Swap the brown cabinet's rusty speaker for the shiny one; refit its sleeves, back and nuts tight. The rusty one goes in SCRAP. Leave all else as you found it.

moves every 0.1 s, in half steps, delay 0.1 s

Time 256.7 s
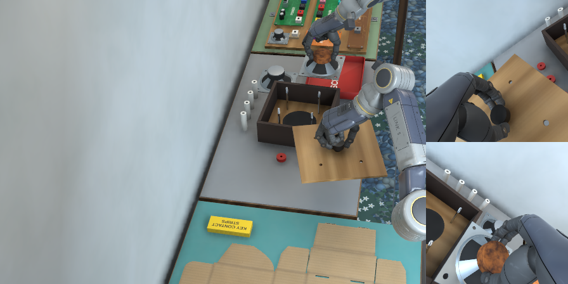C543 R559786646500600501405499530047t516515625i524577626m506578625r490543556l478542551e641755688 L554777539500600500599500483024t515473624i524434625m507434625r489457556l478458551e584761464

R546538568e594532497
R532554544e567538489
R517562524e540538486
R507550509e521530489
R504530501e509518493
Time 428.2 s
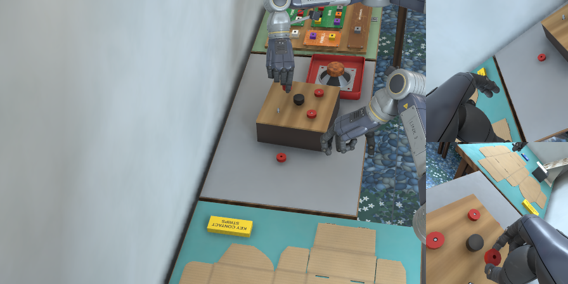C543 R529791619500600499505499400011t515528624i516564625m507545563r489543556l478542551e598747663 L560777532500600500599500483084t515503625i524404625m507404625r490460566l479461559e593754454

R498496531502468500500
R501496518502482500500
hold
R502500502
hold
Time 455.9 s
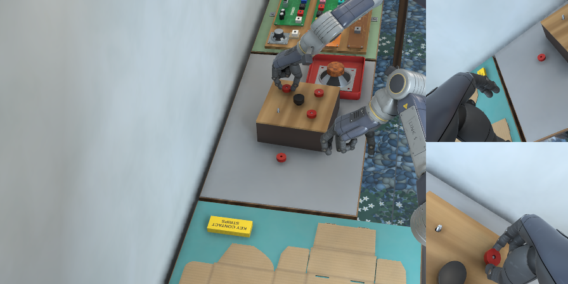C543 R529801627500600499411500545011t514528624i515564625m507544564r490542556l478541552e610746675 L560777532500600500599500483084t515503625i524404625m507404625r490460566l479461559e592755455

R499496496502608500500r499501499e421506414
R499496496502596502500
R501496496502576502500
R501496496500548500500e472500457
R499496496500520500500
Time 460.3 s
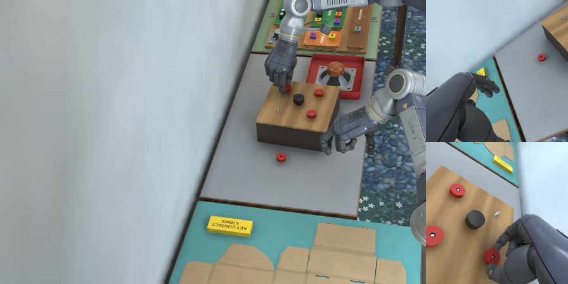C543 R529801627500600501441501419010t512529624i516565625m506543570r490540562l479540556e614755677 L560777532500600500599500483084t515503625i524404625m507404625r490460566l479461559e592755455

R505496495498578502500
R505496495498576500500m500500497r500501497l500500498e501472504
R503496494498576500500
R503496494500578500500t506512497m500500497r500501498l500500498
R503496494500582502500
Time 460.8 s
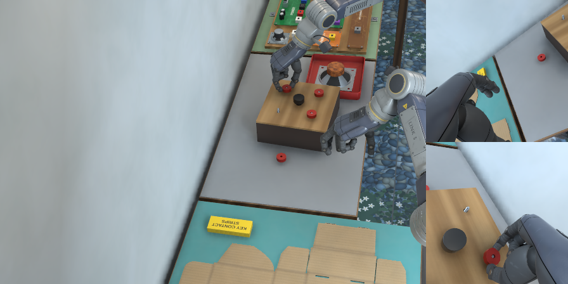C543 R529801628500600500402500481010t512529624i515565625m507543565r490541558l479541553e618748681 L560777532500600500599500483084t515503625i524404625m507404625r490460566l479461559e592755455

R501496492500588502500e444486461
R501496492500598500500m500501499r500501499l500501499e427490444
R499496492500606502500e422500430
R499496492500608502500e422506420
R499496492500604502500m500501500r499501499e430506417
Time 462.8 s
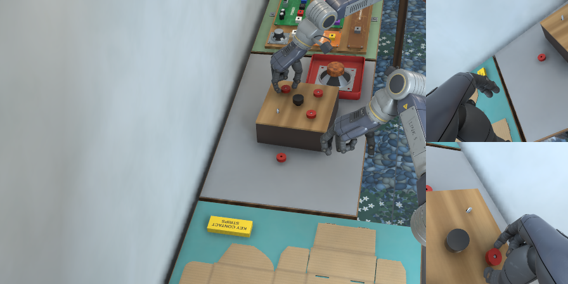C543 R529800627500600500406500465020t514523625i515571625m507543570r490540562l478540556e618748681 L560777532500600500599500483084t515503625i524404625m507404625r490460566l479461559e592755455

R502498500502424500500m500500502r500500502l501500502
R502500498502416500500m500500502r500500502l500500502
R502500498500408500500
R502500500500402500500
R502500500500396502500t501502500i500499500
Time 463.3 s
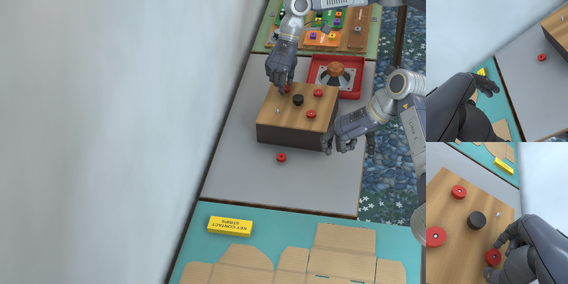C543 R529800627500600500458500409020t514523625i515571625m507543574r490540566l478539559e610756674 L560777532500600500599500483084t515503625i524404625m507404625r490460566l479461559e592755455

R502498500500406502500t501506500i500495500
R502498500502428500500
Rt500505500i500494500e468478462
R504498499502508502500t499503499i500498499
R504500501502550502500t500508498i501494498m500500499r500500499l501501499e540512553
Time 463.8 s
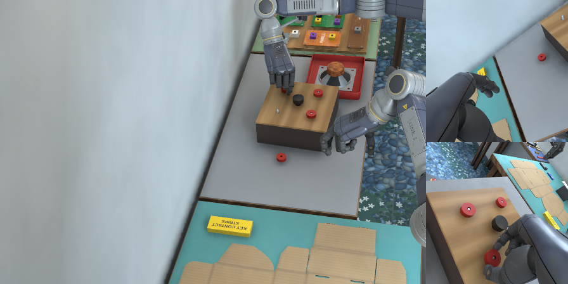C543 R529800627500600499527499404014t516526625i515566626m507544574r490540566l478539559e594752657 L560777532500600500599500483084t515503625i524404625m507404625r490460566l479461559e592755455

R503500504500586500500t501514496i502489497m500500497r500500497l501500497
R502498502498600500500t502511497i501491498l501500497e579522576
R502498502500602500500t502510497i501490497m500500497r500500497l501500497
R502498502500596500500t502512497i501487496m500500497r500500497l501501497e564494550
R502498502498586502500t503512497i502486496m500500497
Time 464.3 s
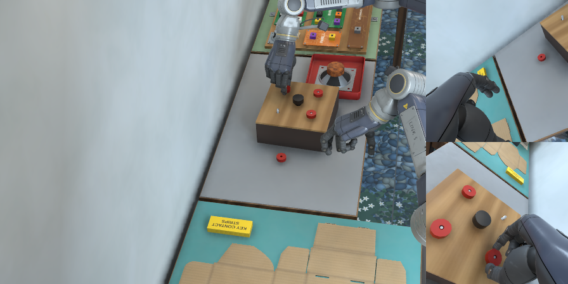C543 R529800627500600501455501411011t514529624i515566625m507544571r490540563l479539556e611756675 L560777532500600500599500483084t515503625i524404625m507404625r490460566l479461559e592755455

R502498502500580502500m500500497r500500497l500500498
R502498502500578502500m500500497l500500498
R502498502500576502500m500500497r500501497
R502498502500576500500
R502498502502580500500t504511497m500501497l500501499
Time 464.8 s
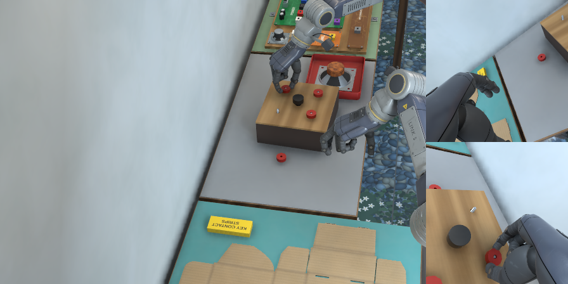C543 R529801627499600499405499468010t514529624i516566625m507544566r490540558l479540553e619749681 L560777532500600500599500483084t515503625i524404625m507404625r490460566l479461559e592755455

R502498502502584500500
R502498502502590500500i501487496r499501499l500501499
R502498502502598500500e432490447
R502496502502606500500
R502496502502610500500i502486496r500501499l500501499e422504418
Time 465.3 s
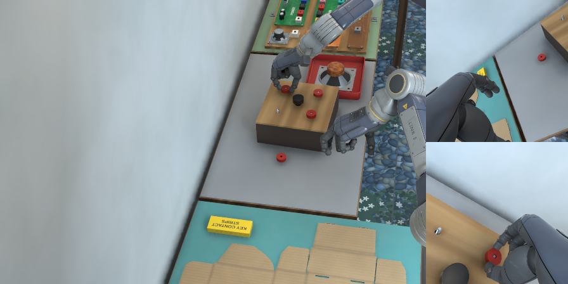C543 R529801627500600499412500548011t516529624i515566625m507545563r490542557l478541551e607745673 L560777532500600500599500483084t515503625i524404625m507404625r490460566l479461559e592755455

R504496501502602500500
R504496501502582500500
R504496499502556500500e469504452
R504496499500526500500
R504496501500506500500
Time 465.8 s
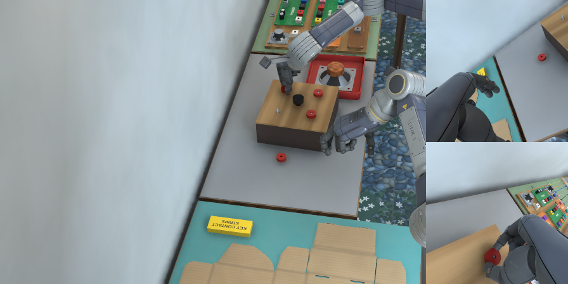C543 R529801627499600500477500597011t517529624i515566625m507545563r490543556l478542550e592747655 L560777532500600500599500483084t515503625i524404625m507404625r490460566l479461559e592755455

hold
hold
R502498500500484500500t500508498i501492498
R500498500500464500500t500502500i500498500
R500498500500438500500t500499500i500501500e531490546
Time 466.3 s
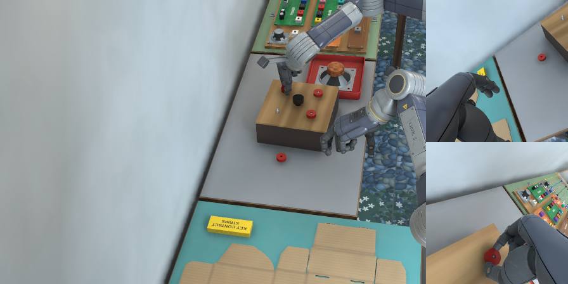C543 R529801627499600500476500597011t518529624i515566625m507545563r490543556l478542550e592747655 L560777532500600500599500483084t515503625i524404625m507404625r490460566l479461559e592755455

R500498500500416500500t500498500i501502500
R500498500500408500500t499497500i500503500e556492567
R502500502500406500500t499497500
R502500502500406500500t499496500m500499504r500500503l500498503e563500558
R502500500500406502500t498497500m500498507r500499504l500499503
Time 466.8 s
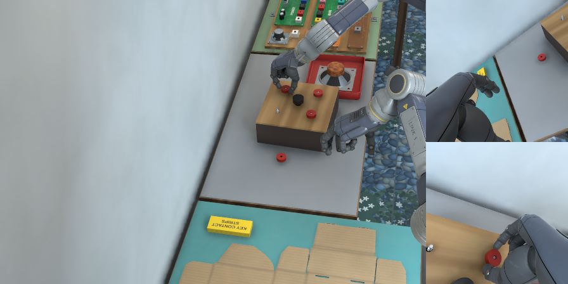C543 R529801627500600500416500554017t518525624i515570625m507545563r490543556l478542550e604745671 L560777532500600500599500483084t515503625i524404625m507404625r490460566l479461559e592755455

R502498500498412502500i500501500m500498507r500498507l501498506e554508539
R502498500498418500500m499500506l501499503e538494527
R500498502500422502500m499501504r500500503
R500496502500424502500m500500502r500500502l500500502
R500496502498426500500m500501502r500500502
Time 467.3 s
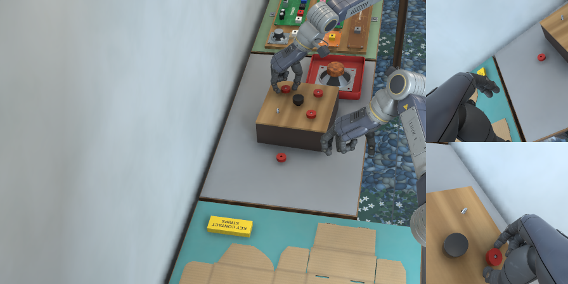C543 R529801627500600501403500475020t516523624i515571625m506543572r490541563l478540556e617746680 L560777532500600500599500483084t515503625i524404625m507404625r490460566l479461559e592756455

R500498502498422500500r500500502
R502500500500418500500l500500502e470532476
R502500498502414502500
R502498498500410502500l501500501
R502498498500420500500
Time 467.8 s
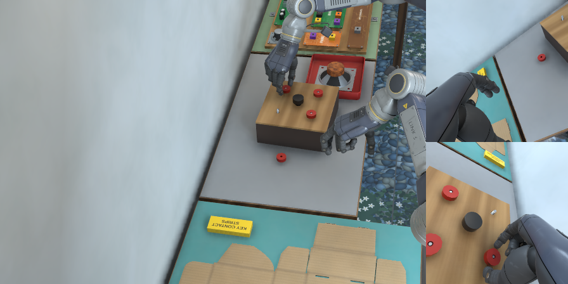C543 R529800627500600500447500415020t516522624i515571625m506544574r490541566l478539559e612755676 L560777532500600500599500483084t515503625i524404625m507404625r490460566l479461559e592755455

R502498500500436500500t499500500e449486455
R502498500500462502500
hold
hold
Rt500502500i500498500
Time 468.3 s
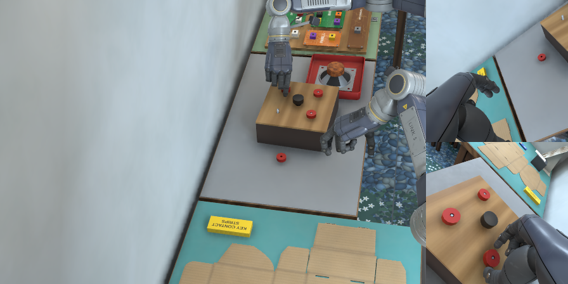C543 R529800626499600499493499400020t515522624i515571625m506544574r490541566l479539559e602754667 L560777532500600500599500483084t515503625i524404625m507404625r490460566l479461559e592755455

R502500502t500505500i500495500
hold
Rt500504500i500495500
Rt500502500i500497500
Rt500504499i500496499
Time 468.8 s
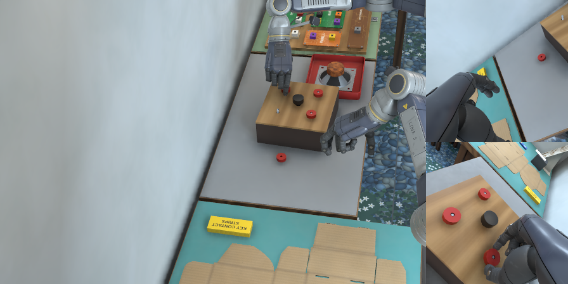C543 R529800627499600500492500400014t515527624i515567625m506544574r490541566l479539559e602754667 L560777532500600500599500483084t515503625i524404625m507404625r490460566l479461559e592755455

Rt501511497i501490497m500500497r500500498l500500498
Rt502517495i503484495r500500497
Rt502517495i503484495m500500497r500500497l501500497
R504498499500512500500t501518495i502483495m500500497r500500497
R504498499500528500500t502518495m500500497r500500497l501500498
R502498500500554500500m500500497r500500497l500500498
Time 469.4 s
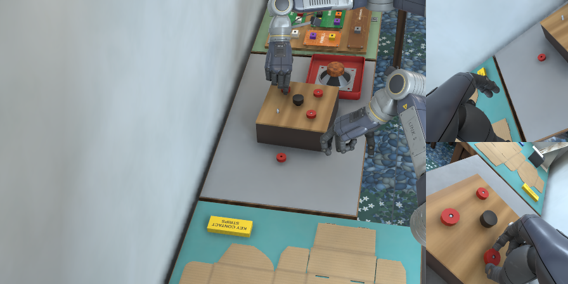C543 R529801627499600500485500401010t514529624i516564625m506544570r490541562l479540556e603754668 L560777532500600500599500483084t515503625i524404625m507404625r490460566l479461559e592755455

R502500500500580500500m500500497r500500497l500500498e555500547
R502498500500590500500
R502498500500586500500m500500497r500501497l500501498
R502498500498582500500e527464522
R502498500498578500500m500500497l500501498
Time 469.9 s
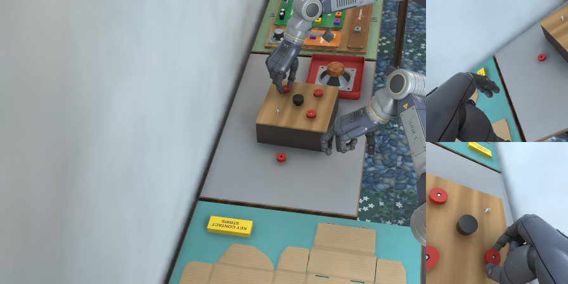C543 R529801627500600501422500437010t515529624i515564625m506544565r490541558l479540553e616752679 L560777532500600500599500483084t515503625i524404625m507404625r490460566l479461559e592755455

R502500498498574500500e500470502
R502498498500576500500t503517495i503484495m500501499r499501499l500501499
R502498498500576500500
R502500498500580500500e460484475
R502500498500590500500
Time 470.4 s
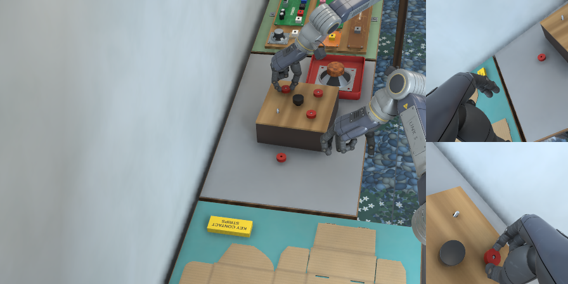C543 R529801627500600500400500504011t514529624i516564625m507545563r490542556l478542551e615744679 L560777532500600500599500483084t515503625i524404625m507404625r490460566l479461559e592755455

R502498498500596500500e432492445
R500498498500596500500
R500498498500594500500e432504433
R502498498500588498500
R502498498500578498500t507517495r500501500e451506436
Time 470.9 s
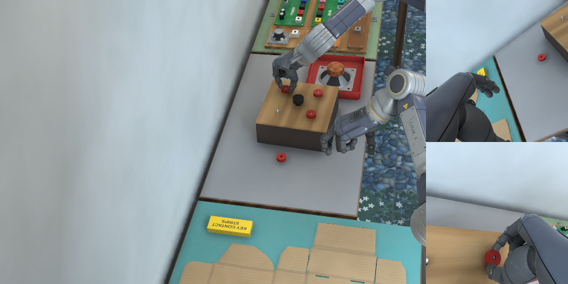C543 R529801627499600500440499580011t512529624i516564625m507545563r490542556l478542551e599742666 L560777532500600500599500483084t515503625i524404625m507404625r490460566l479461559e592755455

R502498500500568498500
R504498499500550498500
R504498497500526498500t510517495i501485495
hold
Rt512517495
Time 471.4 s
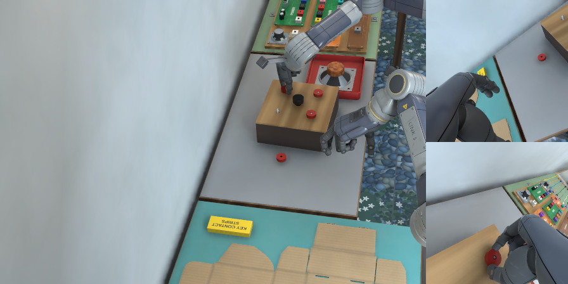C543 R529801627499600501480499598011t510529624i516564625m507545563r490543556l478542551e591744654 L560777532500600500599500483084t515503625i524404625m507404625r490460566l479461559e592755455

hold
R504498497500494500500t506510498i500491497
R502500498500480500500t500501500i500499500
R502500500498462498500t499498500i500501500
R504500499498446498500t500497500i501502500e528488543
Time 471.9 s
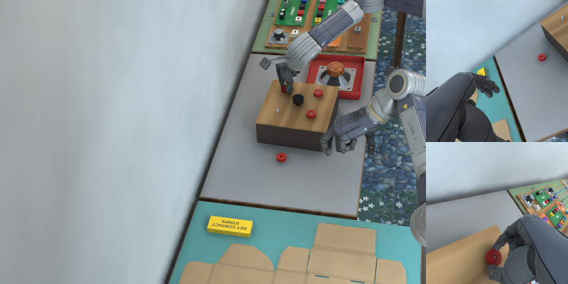C543 R529801627500600500469499595012t510528624i516566626m507545563r490543556l478542551e592744655 L560777532500600500599500483084t515503625i524404625m507404625r490460566l479461559e592755455

R502500500500436500500t500496500i501503500
R502498502500434500500t501495500i500504500m500499502r500499502l500499501
R502498502500436500500t505502500i499498499m500498511r500497510l501497509e541498545
R502498502500442502500t505510499i500491498m500499510r500498508l501498507
R502498502500464502500t503505500i499496500m500500507r500499506l501499506
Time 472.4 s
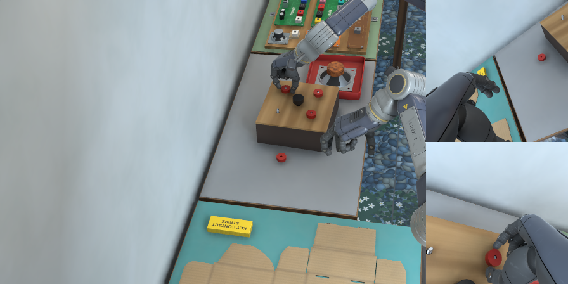C543 R529801626500600500420500560015t513526624i516568625m507543570r490540562l479539556e602742668 L560777532500600500599500483084t515503625i524404625m507404625r490460566l479461559e592755455

R502500500498500500500t501501500i500501500e500498498
R502500500498530500500t500507498i501494498m500500499r500500499l500500499e477496477
R502500500500546500500t501514496i502486496m500500497r500500497l500500497
R502500500500558500500t501517495i502483495l501500497
R502498502500570500500m500500497r500500497l501501497e454504446
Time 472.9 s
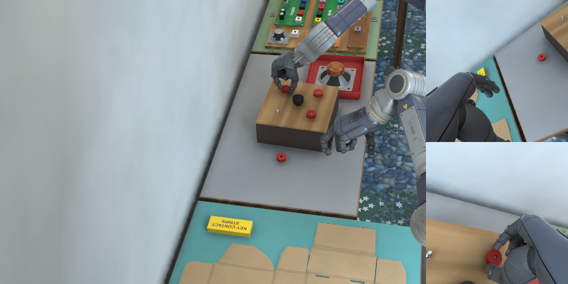C543 R529801626500600500431500572011t513529624i516566625m507543571r490540563l479539557e601742667 L560777532500600500599500483084t515503625i524404625m507404625r490460566l479461559e592755455

R502498500500572500500t504516495m500500497r500500497
R504498499500566500500t507516496m500500497l500500498
R506498499500548500500t509516496m500500497r500501497l500500498
R506498499500524498500
R504498499t512516496m500500497r500501497l500501498
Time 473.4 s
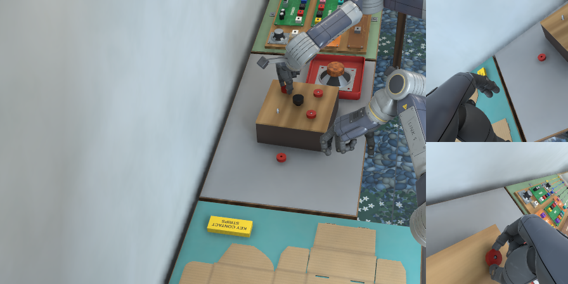C543 R528801627499600500479500598008t508530623i517564625m507544567r490540559l479540554e591745654 L560777532500600500599500483084t515503625i524404625m507404625r490460566l479461559e592755455

R504498499500500500500
hold
Rt513516496m500501498r500501499l500501499
Rt508509498i500492498m500501499
Rt501501500i500499500m500500501r500500501l500500501
R504496499t500499500i500501500r500499501l500499501
R504494499t500497500i500502500
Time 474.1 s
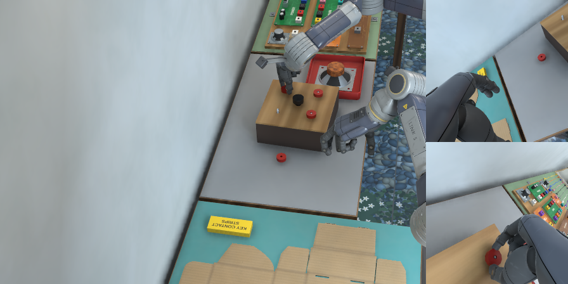C543 R529801627499600500480500598010t508530623i517565625m507544564r490542557l478541552e591745654 L560777532500600500599500483084t515503625i524404625m507404625r490460566l479461559e592755455

R502490500t500496500i500503500
R502482500t502493500i500505500m500499502r500500501l501500501
R501472496500496500500t504494501i499506500m500499505r500500503
R500460484500488500500t505496501i498503500m500500506l501499505e497470494
R497462464500470500500t504498501m500501506
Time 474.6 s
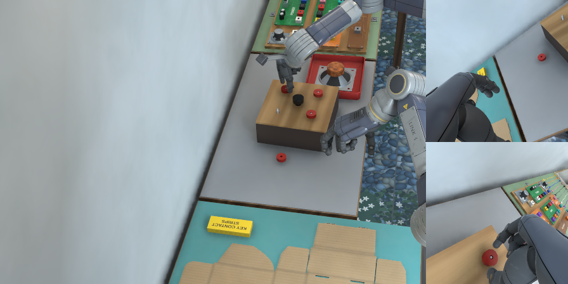C543 R529797626500600500479500598020t510523624i517572625m507543567r490541559l478540553e591743654 L560777532500600500599500483084t515503625i524404625m507404625r490460566l479461559e592755455

R493482436500446500500t503499500r500500502l500499504
R489500419500432500500m500500503r500500502
R488506413500426500500r500500502l500500502e495500491
R490506413500426500500r500500502e497496494
R489506411498426500500r500500502e497500494
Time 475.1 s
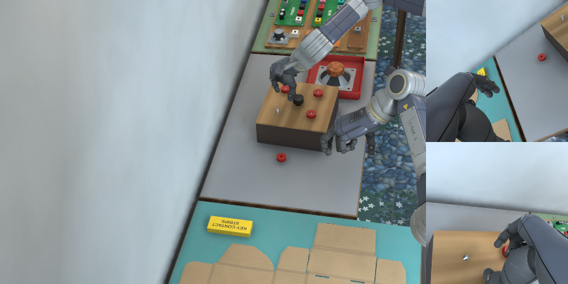C543 R526793608500600500434500575022t514521624i515573625m507543574r490541563l478539559e590739652 L560777532500600500599500483084t515503625i524404625m507404625r490460566l479461559e592755455

R490508413498426500500r500500502e495508491
R490512417498426502500r500500502e497514496
R489518425498430502500e497520496
R491530437500436500500e497528494
R495544452498452500500e497534492
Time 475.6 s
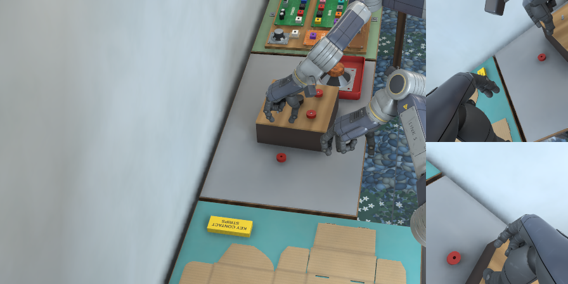C543 R522796584500600500401500514022t514520624i515573625m507543574r490541566l479539559e589741649 L560777532500600500599500483084t515503625i524404625m507404625r490460566l479461559e592755455

R498558468498478500500e494536485
R498558484e494532483
R501542494
R502522500
hold
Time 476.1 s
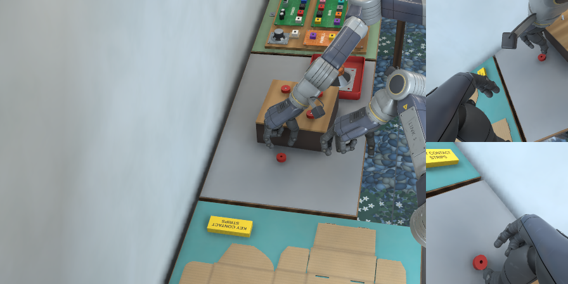C543 R521810576500600500400500492022t514520624i515573625m507543574r490541566l479539559e587749646 L560777532500600500599500483084t515503625i524404625m507404625r490460566l479461559e592755455

hold
hold
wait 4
R500498502
hold
hold
